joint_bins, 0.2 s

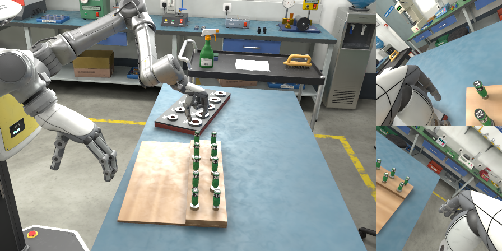R joints 51 94 -16 115 -91 87 -142, 495 -355 261, 0 0 -100, 100 0 0, 104, tips 9 -10 133, 25 112 135, 7 113 135, -11 113 131. L joints 109 60 -112 119 66 -79 124, 667 238 116, 4 4 -100, -76 -65 -5, 25, tips 14 -22 134, 16 -79 135, 7 -47 81, -11 -43 72. Torso joints 590. Base. Camera 795 -954 694, -12 88 -46, 99 15 3

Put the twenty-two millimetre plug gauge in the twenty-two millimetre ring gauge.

128 128 128 128 128 128 128 255 128 128 128 128 128 128 128 128 128 128 128 128 129 111 133 120 134 124 135 61 128 128 128 128 128 128 128 128 128 128 128 128 128 128 128 128
